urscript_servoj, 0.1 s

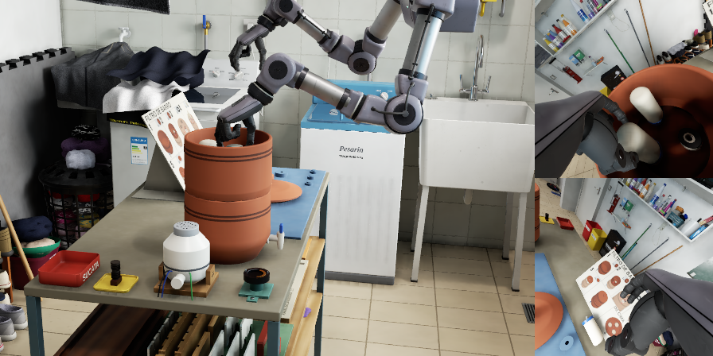R joints 17 27 112 38 -90 -7, 531 -349 385, 0 0 -100, 94 35 0, 66, tips 15 6 125, 24 87 126, 5 87 126, -11 40 66, -27 38 59. L joints 7 15 108 10 -78 9, 511 350 292, -1 0 -100, -100 -9 0, 27, tips 14 -16 124, 23 -74 126, 5 -43 67, -11 -40 59, -27 -38 54. Torso joints 743. Base. Camera 344 2094 754, 5 -96 -29, -100 -5 2
servoj([0.3039, 0.4720, 1.9506, 0.6587, -1.5659, -0.1159]) # right
rq_move(79) # right
set_thumb([0.015, 0.006, 0.125]) # right
set_index([0.024, 0.087, 0.126]) # right
set_middle([0.005, 0.087, 0.126]) # right
set_ring([-0.011, 0.040, 0.066]) # right
set_little([-0.027, 0.038, 0.059]) # right
servoj([0.1259, 0.2541, 1.8865, 0.1664, -1.3698, 0.1631]) # left
rq_move(183) # left
set_thumb([0.014, -0.016, 0.124]) # left
set_index([0.023, -0.074, 0.126]) # left
set_middle([0.005, -0.043, 0.067]) # left
set_ring([-0.011, -0.040, 0.059]) # left
set_little([-0.027, -0.038, 0.054]) # left
set_torso([0.743])
set_base([0.000, 0.000, 0.0000])

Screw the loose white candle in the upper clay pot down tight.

servoj([0.3045, 0.4721, 1.9509, 0.6577, -1.5663, -0.1163]) # right
rq_move(80) # right
set_middle([0.005, 0.088, 0.126]) # right
set_little([-0.027, 0.037, 0.059]) # right
servoj([0.1512, 0.4354, 1.8442, 0.6496, -1.3454, -0.2739]) # left
rq_move(222) # left
set_thumb([0.016, -0.035, 0.121]) # left
set_index([0.022, -0.056, 0.122]) # left
set_middle([0.005, -0.043, 0.065]) # left
set_ring([-0.011, -0.040, 0.058]) # left
set_little([-0.027, -0.038, 0.053]) # left
